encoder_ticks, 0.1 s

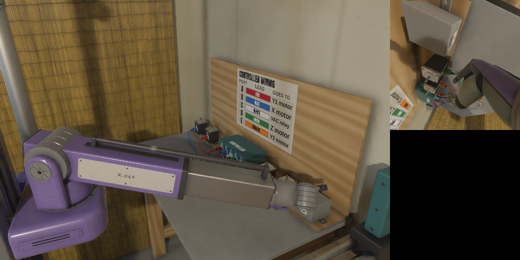R joints 21 78 218 54 -92 76, 738 -48 107, 20 98 3, -3 4 -100, 10, tips 15 27 122, 15 69 123, 6 36 85, -8 31 75, -18 32 66. Torso joints 709. Base. Camera 195 -793 716, 28 88 -39, 95 -32 -4
2289,2934,218,2657,1001,2911,10,15,27,122,15,69,123,6,36,85,-8,31,75,-18,32,66,709,0,0,2048

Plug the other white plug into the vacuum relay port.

2291,2935,216,2659,997,2910,10,15,26,121,15,68,123,6,36,85,-8,31,78,-18,32,71,709,0,0,2048
